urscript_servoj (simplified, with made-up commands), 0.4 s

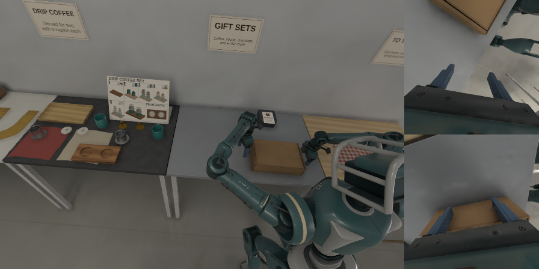R joints 102 47 -116 112 -88 67 -12, 425 -188 45, 2 7 -100, -96 28 0, 90. L joints 98 44 -87 92 103 -104 -40, 465 221 183, -15 0 -99, -99 0 15, 77. Torso joints 336. Base. Camera -139 623 1058, 64 -18 -75, -21 -98 5
right: servoj([1.7777, 0.8263, -2.0211, 1.9470, -1.5284, 1.1714, -0.2081])
right: rq_move(46)
left: servoj([1.7117, 0.7690, -1.5243, 1.6087, 1.7904, -1.8086, -0.7004])
left: rq_move(76)
set_torso([0.336])
set_base([0.000, 0.000, 0.0000])

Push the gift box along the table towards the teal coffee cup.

right: servoj([1.7447, 0.6440, -1.9866, 1.8491, -1.5075, 1.1572, -0.1256])
left: servoj([1.7073, 0.7699, -1.5265, 1.6110, 1.7871, -1.8037, -0.7000])
set_torso([0.338])
set_base([0.000, 0.000, -0.0003])
